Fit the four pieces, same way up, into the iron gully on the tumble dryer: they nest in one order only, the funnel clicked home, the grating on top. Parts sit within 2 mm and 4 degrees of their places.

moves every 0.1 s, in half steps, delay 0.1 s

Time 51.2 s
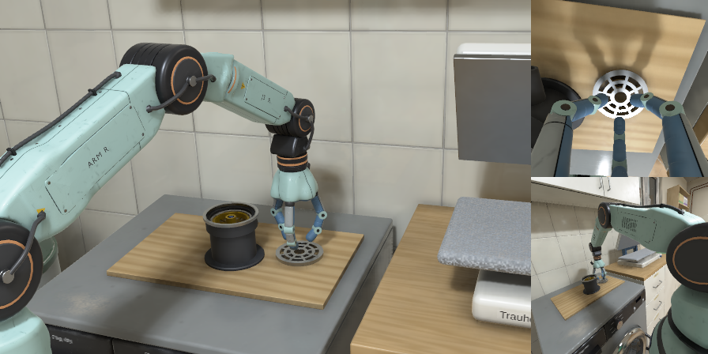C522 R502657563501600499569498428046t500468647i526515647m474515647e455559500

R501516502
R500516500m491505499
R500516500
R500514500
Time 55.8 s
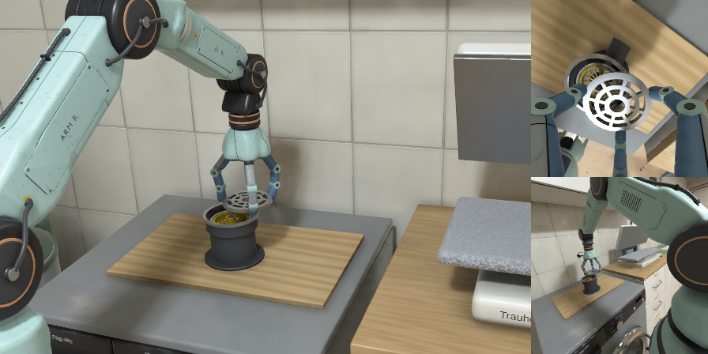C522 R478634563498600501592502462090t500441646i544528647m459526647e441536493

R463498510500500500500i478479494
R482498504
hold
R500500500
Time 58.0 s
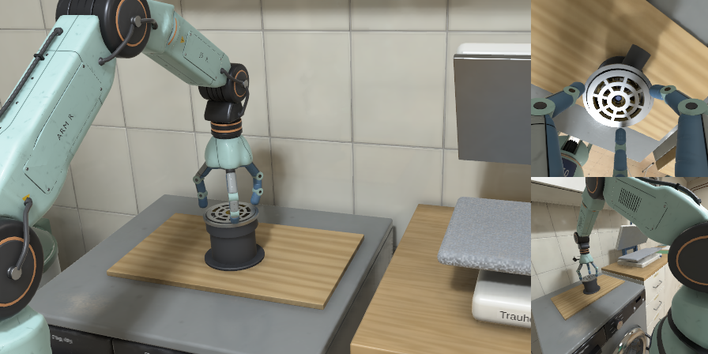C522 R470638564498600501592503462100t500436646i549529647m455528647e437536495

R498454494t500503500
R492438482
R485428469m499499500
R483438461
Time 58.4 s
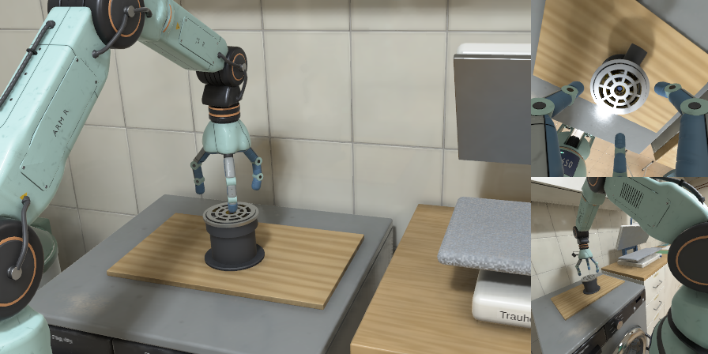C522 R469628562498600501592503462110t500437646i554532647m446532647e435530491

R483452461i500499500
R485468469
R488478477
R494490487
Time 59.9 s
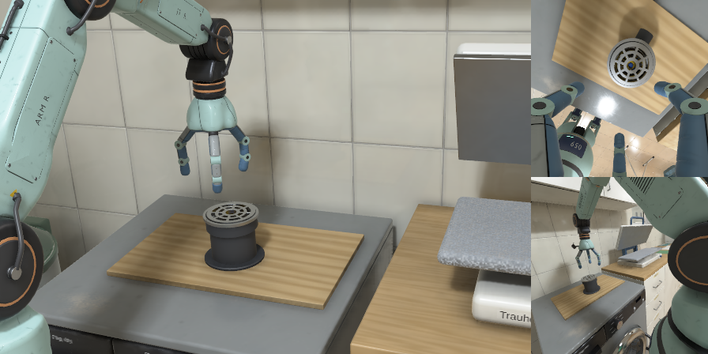C522 R465616553497600501592503462110t500437646i554531647m446531647e430520481

done
